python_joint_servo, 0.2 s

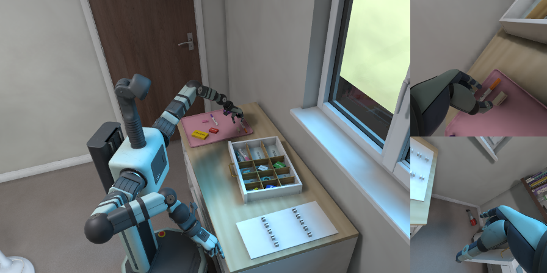R joints 160 64 38 129 72 7 -20, 440 -331 992, 1 0 -100, 97 -25 1, 61, tips 13 -11 103, 12 90 104, 5 37 62, -8 34 55. L joints 142 62 -49 67 -27 -14 -31, 351 719 826, 0 0 -100, -89 -45 0, 22, tips 12 -16 105, 12 -63 106, 5 -37 62, -8 -34 56. Torso joints 670. Base. Camera 680 -967 2025, -25 76 -60, 96 25 -9
right.servo_j([2.786, 1.110, 0.661, 2.245, 1.248, 0.117, -0.345])
right.gripper.move(0.061)
right.move_thumb(0.013, -0.011, 0.103)
right.move_index(0.012, 0.090, 0.104)
right.move_middle(0.005, 0.037, 0.062)
right.move_ring(-0.008, 0.034, 0.055)
left.servo_j([2.474, 1.076, -0.862, 1.171, -0.476, -0.253, -0.533])
left.gripper.move(0.022)
left.move_thumb(0.012, -0.016, 0.105)
left.move_index(0.012, -0.063, 0.106)
left.move_middle(0.005, -0.037, 0.062)
left.move_ring(-0.008, -0.034, 0.056)
torso.move(0.670)
base.move(0.000, 0.000, 0.000)

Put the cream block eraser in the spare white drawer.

right.move_thumb(0.013, -0.010, 0.103)
right.move_index(0.013, 0.089, 0.104)
left.servo_j([2.415, 1.098, -0.800, 1.173, -0.443, -0.209, -0.540])
left.gripper.move(0.021)
left.move_ring(-0.008, -0.034, 0.055)
